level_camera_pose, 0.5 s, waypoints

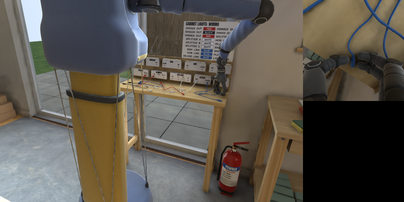R 547 524 1485, 9 100 2, -22 0 97, 20, tips 0 -22 159, 15 20 159, -15 21 160. Camera 1377, 1 37 93, 100 -1 0
R637631621509600502478500597020t500500500i500500500m500500500

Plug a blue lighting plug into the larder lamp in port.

R636631621510600502478500597015t500505500i500497501m500495499
